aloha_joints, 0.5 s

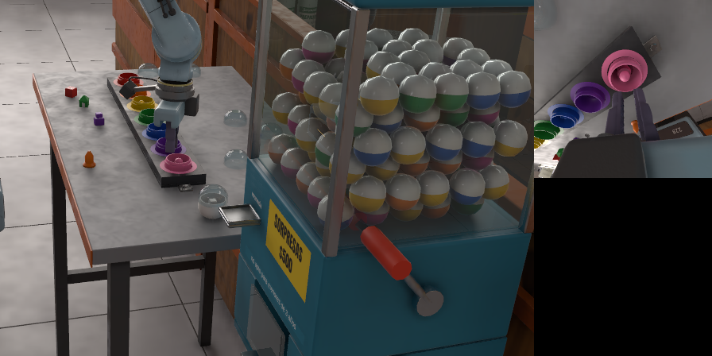R joints -7 33 -13 120 0 34 4, 491 -35 65, -2 -5 -100, -43 -90 5, 14. Torso joints 540. Base. Camera 111 -1442 703, 34 83 -43, 94 -34 8
[-0.119, 0.573, -0.232, 2.087, 0.001, 0.601, 0.074, 0.20, 0.540, 0.000, 0.000, 0.000]

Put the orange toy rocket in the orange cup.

[-0.214, 0.418, -0.175, 2.435, 0.130, 0.352, 0.189, 0.35, 0.540, 0.000, 0.000, 0.000]
